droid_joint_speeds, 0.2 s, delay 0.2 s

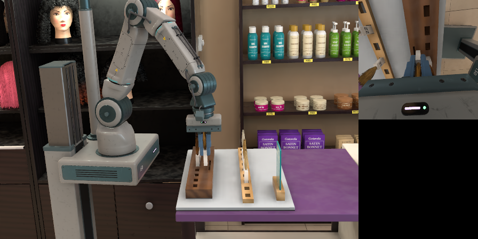R joints 5 17 -25 120 10 45 -132, 429 -184 105, 1 0 -100, -99 -10 -1, 11. Torso joints 545. Base. Camera 659 -1633 632, -20 94 -27, 98 20 -5

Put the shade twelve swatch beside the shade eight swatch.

[0.03, -0.03, -0.01, 0.06, -0.01, -0.03, -0.04, 0.99, 0.000, 0.000, 0.000, 0.00]
